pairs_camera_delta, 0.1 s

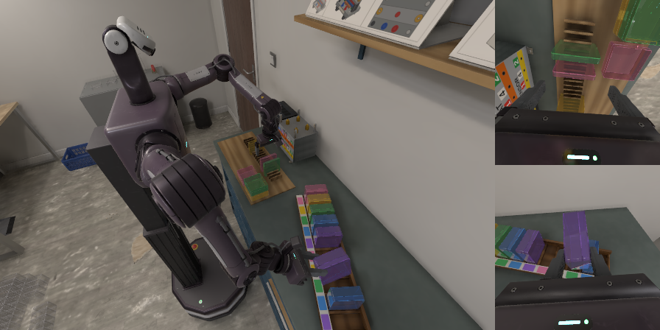R 214 299 684, 88 26 40, 20 55 -81, 41. L 106 -82 1210, 1 55 83, -91 35 -22, 110. Base. Camera 943, -10 -73 -68

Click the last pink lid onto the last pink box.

R: position x=+18 y=+41 z=-43 rotation rx=+4.3 ry=+0.5 rz=+10.6 grip=-4 | L: position x=+6 y=+8 z=+12 rotation rx=+5.8 ry=-2.1 rz=+2.4 | base forward=+0 left=+0 turn_left=+0.0
